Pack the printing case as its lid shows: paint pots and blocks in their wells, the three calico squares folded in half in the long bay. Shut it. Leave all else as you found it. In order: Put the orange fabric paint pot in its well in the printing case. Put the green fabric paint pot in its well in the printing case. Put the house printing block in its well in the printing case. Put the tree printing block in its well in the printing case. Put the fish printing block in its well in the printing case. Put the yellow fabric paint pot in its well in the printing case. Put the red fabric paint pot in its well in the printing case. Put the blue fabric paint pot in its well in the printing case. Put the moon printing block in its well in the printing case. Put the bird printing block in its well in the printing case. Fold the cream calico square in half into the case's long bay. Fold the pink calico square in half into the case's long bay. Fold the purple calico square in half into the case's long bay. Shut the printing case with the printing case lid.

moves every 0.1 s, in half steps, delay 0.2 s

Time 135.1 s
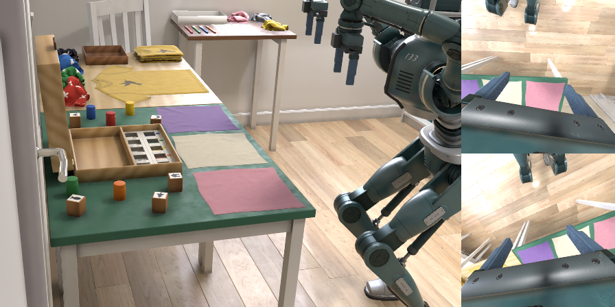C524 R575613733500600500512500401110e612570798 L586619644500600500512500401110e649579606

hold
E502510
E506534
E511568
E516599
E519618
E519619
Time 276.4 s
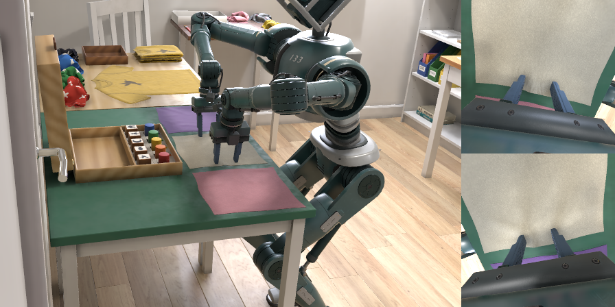C524 R495692703505598484404500471047e482618784 L508693654495598517596500529047e541613580

hold
R498508501500500500493 L500506500500500500493
hold
R498508499500500500493 L500506500500500500493
hold
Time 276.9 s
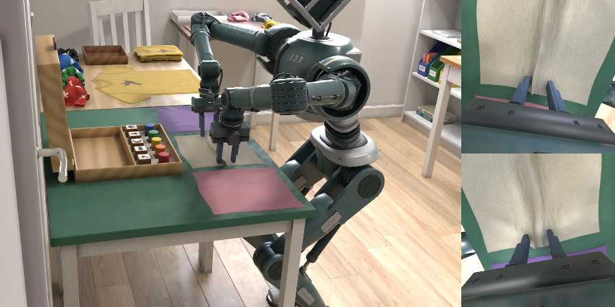C524 R494692703505598483404500471035e482618784 L508693654495598517596500529034e541613580

R498508501500500500493 L498506499500500500493
hold
R499508502500500500493 L499506498500500500493
hold
R498508501502502501493 L500506500500500500494
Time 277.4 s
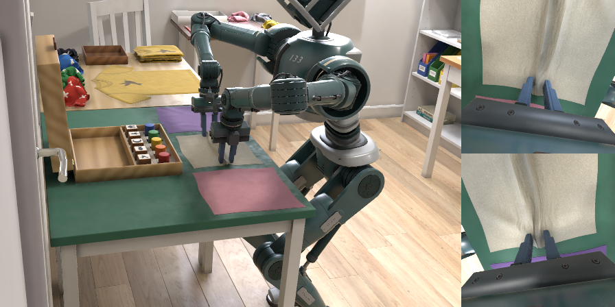C524 R494692703505598483404500471016e482618784 L508693654495598517596500529016e541613580

hold
R498508501500500500496 L500506500498500499497
hold
R498508501500500500497 L501506498500500500497
hold
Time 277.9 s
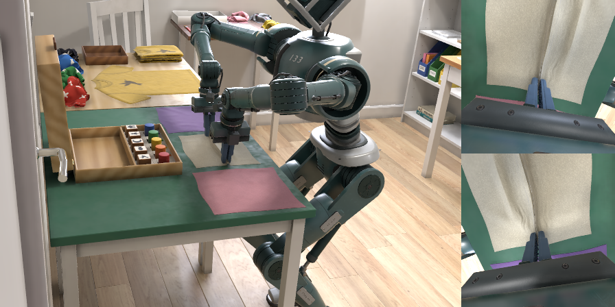C524 R494692703505598483404500471004e482618784 L508693654495599516596500529005e541612581

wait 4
R498504501 L501502498499500498500
R498496501502500501500 L501496498
R498476501 L501474498
R500452500 L500450500501502498500
R502438501 L500438500
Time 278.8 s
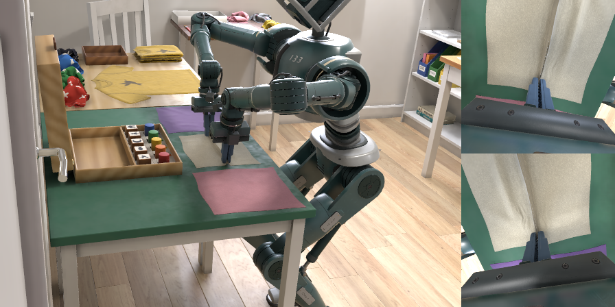C524 R494692703505599484404500471003e482617784 L508692654495599516596500529003e542611580

R502436501 L498436499
R500436500 L500436500e517464499
R498436499 L500436500
R496436499 L496436499
R492436498501500498500e510470501 L490438497
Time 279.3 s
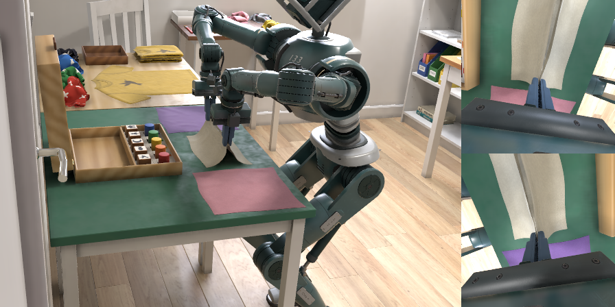C524 R494675703505599484404500471003e485609786 L508675654496599517596499528003e546603580

R487440496e509470498 L487440496
R485448495 L485446495
R489464497 L489464497
R492480498 L492480498
R496490499 L496492499
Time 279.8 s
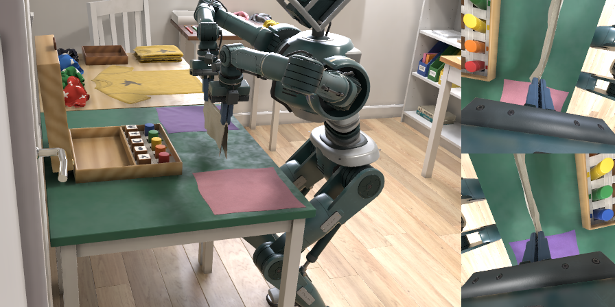C524 R491659702505599484404500471003e487603786 L505659653496599517596499528003e548598581

hold
hold
R500502500
hold
hold
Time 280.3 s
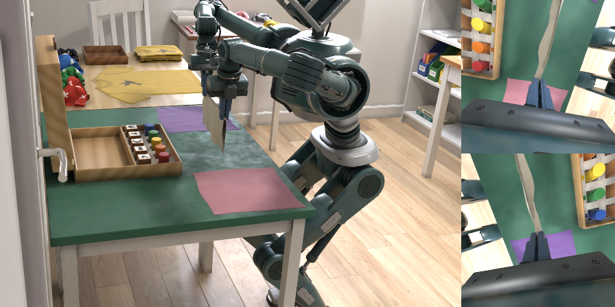C524 R490657702505599484404500471003e487602786 L504657652496599517596499528003e548598581

hold
R500502500
hold
hold
hold
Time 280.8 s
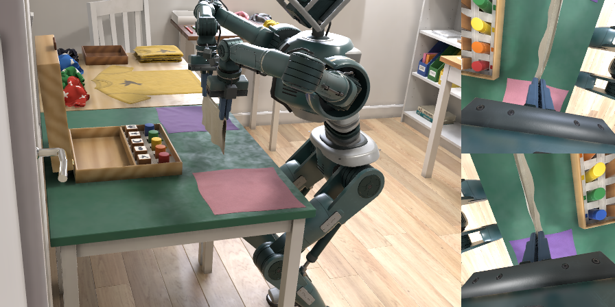C524 R490657702505599484404500471003e487603786 L504657652496599517596499528003e548598581

hold
hold
hold
hold
hold
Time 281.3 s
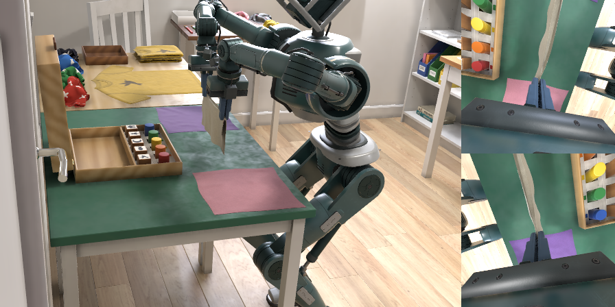C524 R490657702505599484404500471003e487603786 L504657652496599517596499528003e548598581

hold
hold
hold
hold
hold
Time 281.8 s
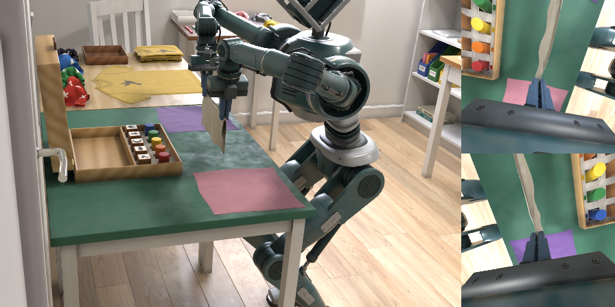C524 R490657702505599484404500471003e487603786 L504657652496599517596499528003e548598581

hold
R492494498499500502500 L494494498499498502500
R483488495499498504500 L483490493499498504500
R462486486498498506500 L462488486498500508500
R441486480497500510500 L443486481497500510500
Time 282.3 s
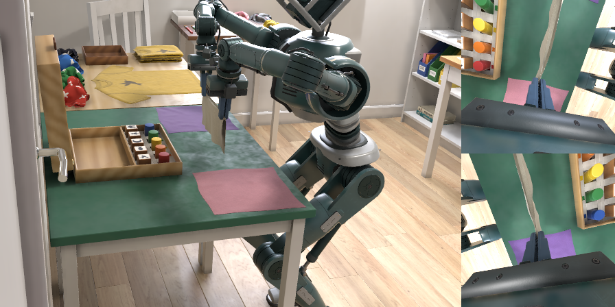C524 R489656701504599483404499471003e487602786 L503656652494599516596501529003e548598581

R428486476497502511500 L432484477497500511500
R426486475497500511500e492494479 L428484474497500511500e488494511
R424486475497500511500e492492477 L427486474496500513500
R422488474496500513500 L424488475496500513500
R422494474495500515500 L424494475495500515500
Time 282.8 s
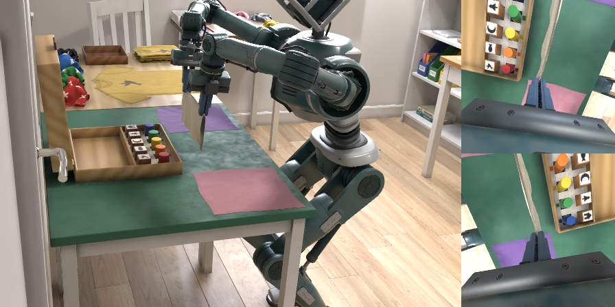C524 R470652695495598481405489471003e484601780 L485652646485598513595511529003e545597584

R420496474495500517500 L422496474495500515500
R422498476495500517500 L422498474495500515500
R422500476495500517500 L422500474495500517500
R422500476495500515500 L422500474495498517500
R424500475495500515500e492502472 L422500474495498517500e478504518
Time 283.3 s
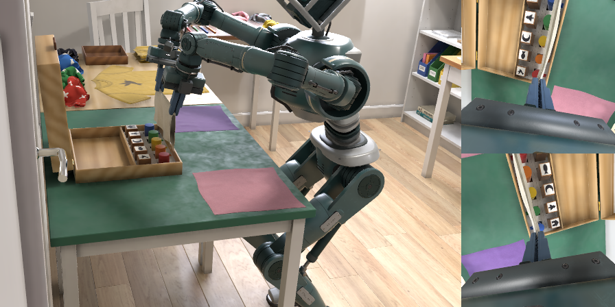C524 R449651688481595476408475472003e481603773 L464651639471595509593525528003e539599587

R422500476495500517500 L420500474495500517500e477504520
R420500476495500517500 L420500476495500517500
R422500476495502517500 L422500476495500517500
R420500476495502517500 L420500474495500517500
R420498476495500517500 L422500474495500517500
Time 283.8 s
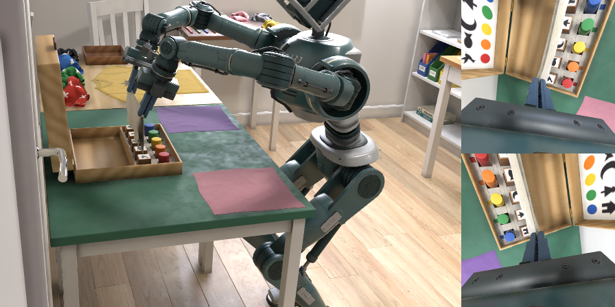C524 R427652681468591472412461473003e479605764 L442652632458590505588540527003e531602593

R420500476495500517500 L422500474495500517500
R420500476495500517500 L420502474495498515500
R423504477495500515500 L422504474495498515500
R423512477496500513500 L424512475495500515500
R429522479497500511500 L430520477497500511500
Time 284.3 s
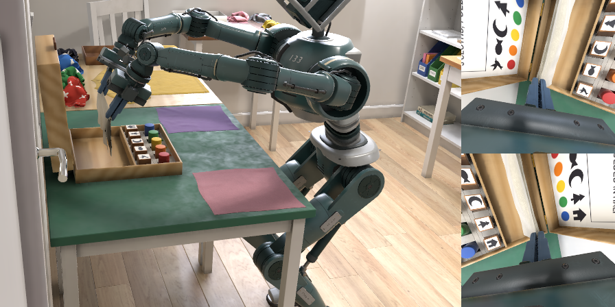C524 R406652675456584469419448475003e476610751 L421652625446584501581553525003e523608601

R443532483497502510500 L443532483498500508500
R457538489498502508500 L458538487498500506500
R475534494 L476532491
R490522499 L491522495
R498510501 L498510499499498502500
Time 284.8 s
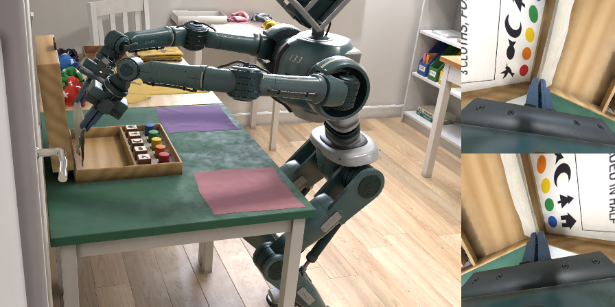C524 R393660670450580467422442476003e476618739 L407660621440580500578558523003e515617612

hold
hold
hold
hold
hold
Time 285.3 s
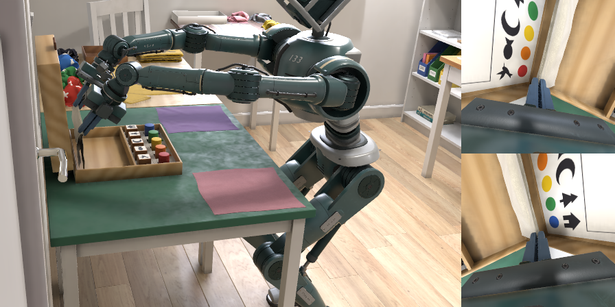C524 R392662670450580467423441476003e476619739 L407662621440580500577559524003e515617612

hold
hold
hold
hold
R500500500
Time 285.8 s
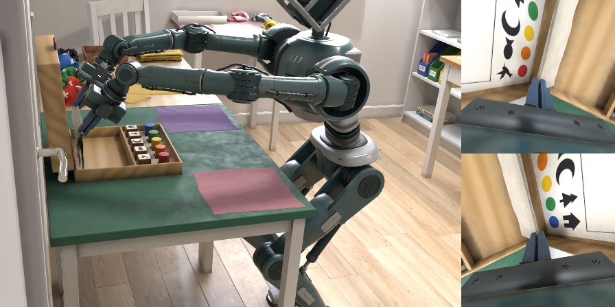C524 R392662670450580467423441476003e476619739 L407661621440580500577559524003e515617611

hold
hold
hold
hold
hold
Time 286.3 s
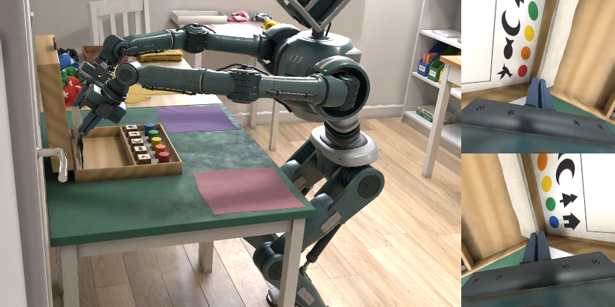C524 R392662670450580467423441476003e476619739 L407661621440580499577559524003e515617611

hold
R499508502498500499500 L498508499
R499518502 L500518500500502500500
R505526504 L508526502
R515528505 L516528503
R523528507501500498500 L521528506501500498500
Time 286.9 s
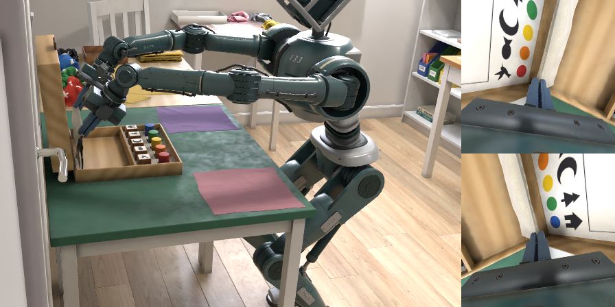C524 R392664670450580466422442477003e476620740 L407664621440580500578559523003e515619610

R525528508501500496500 L525528508
R525528508 L527528508501500496500
R527526508501500496500 L527526506501500496500
R529526509501500496500 L527526508501500496500e510496482
R526528510 L527526508501500496500e512496483
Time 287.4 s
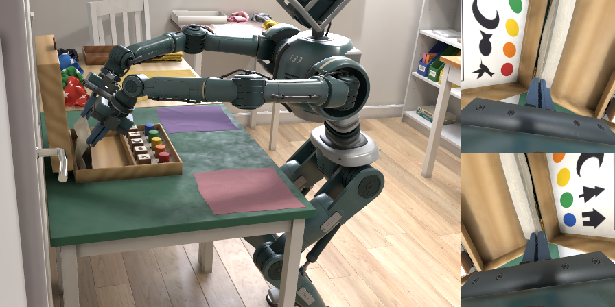C524 R399672672452581467421443476003e475621748 L414672623441581501579557524003e519619604

R525526508501500496500e501496519 L527526508e512498483
R527526508 L527528508501500496500e511498485
R527524508501500496500 L527526506e508498486
R527528508501500496500 L527528508501500496500e508500488
R527528508503500497500 L527528508501500496500e508508486
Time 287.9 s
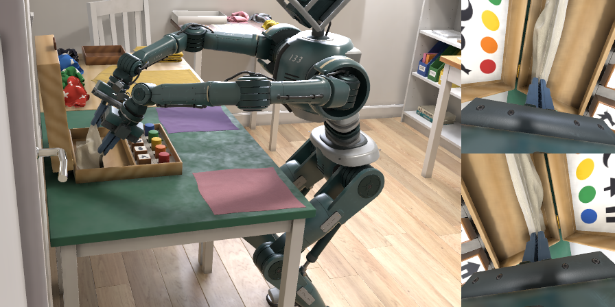C524 R406679674454583467419446476003e475621753 L421679625444583502581554524003e522618599

R525528508503500497500 L525526508501500496500e505508489
R521524506501500496500 L521524506501500496500
R515518505501500496500 L515518505501500496500
R508508502501500498500 L508510500
hold
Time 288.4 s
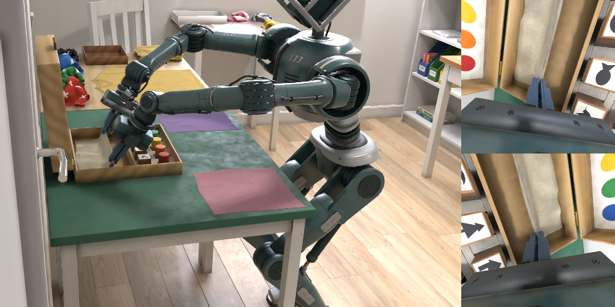C524 R413686676457585469417449475003e475623756 L427686627447585503582551525003e523620596

L500500500
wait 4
R500498500
hold
hold
hold
R503502503 L506500502498498499500
R507504504 L511502505
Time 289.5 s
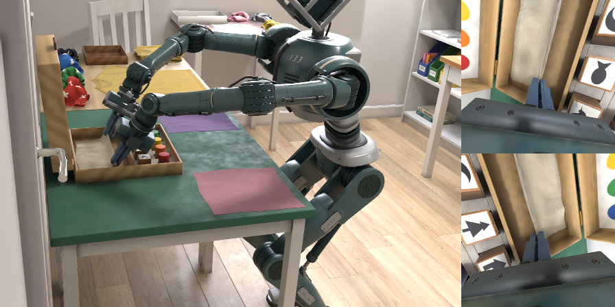C524 R414686677458585469417450475003e475623756 L428687627447585503583550525003e523620596

R505502504
R501500502500500500513 L502502501500500500513
L500500500
hold
hold
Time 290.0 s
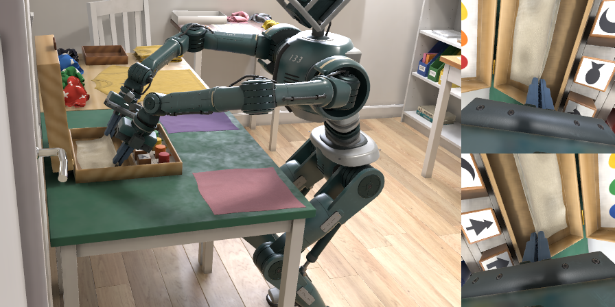C524 R414687677458585469417450475008e475623758 L430687628448585502583550525003e524619596

L500500500
hold
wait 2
R506492500 L504494501
R510484501 L508484502501502498500
R516468503 L515466505
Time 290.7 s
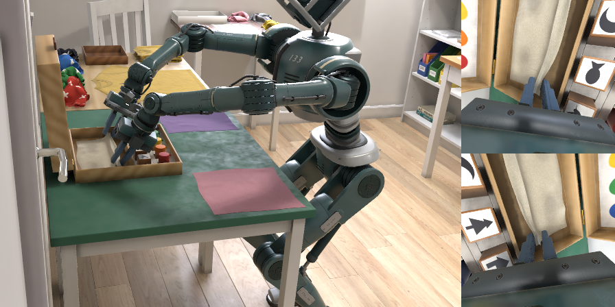C524 R415687677458585469417450475016e475622758 L430687628448585502583550525016e524619596

R519456506501500498506 L519454506501500498507
R517446505503500497500 L517446505501500496500
R515444505502500494509 L513444506502500494509
R514444502502500492500 L511446503502500492500
R511446503502500492500 L511448503502500492500
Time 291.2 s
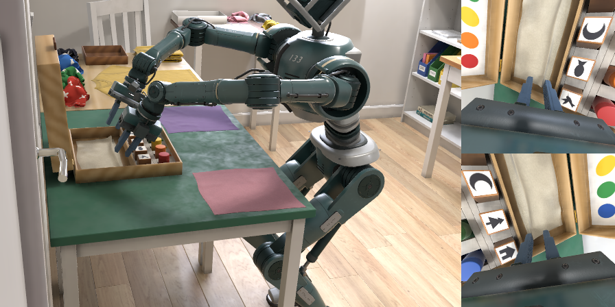C524 R419676678459586470416451475026e476616761 L434676629450586503584548525027e527613594

R508460502502500494500 L508460502
R504476501501500496500 L504474501501500498500
L502490501501500498500
R500498500
hold
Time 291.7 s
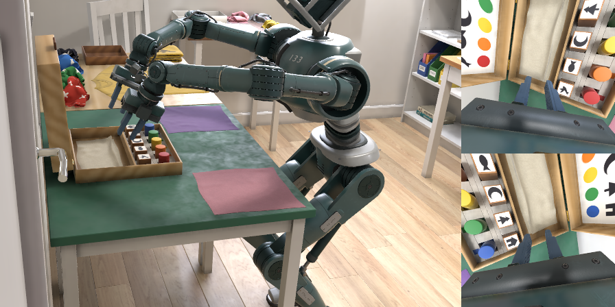C524 R421665679464588471414456474028e477612761 L436665630454589504586544526028e528609594

hold
R509502497501500498503 L510500495501500498503
R522502490501500498505 L522500488501500496505
R544500478502500494500 L544500478502500494500
R566502470503500490503 L565500472502500492504e544490459
R577502465503500490500 L576502464503500490500e556488454
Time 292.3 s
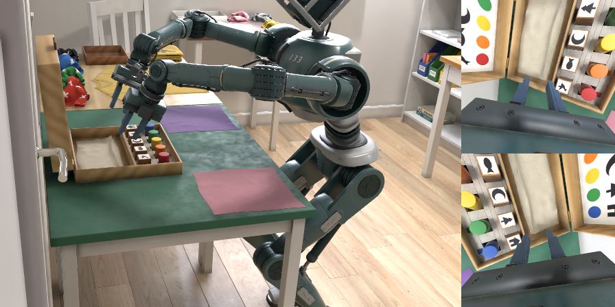C524 R424665678465589471413457474033e477611761 L439665628456589505587542526033e531608590

R580502464503500489503 L581502462503500489503
R580502464503500489500 L580502464503500489500
R581502462503500489504e502482471 L580502464503500489503
R582500462503500489500 L582502464504500487500
R580500464503500489503 L580502464503500489503
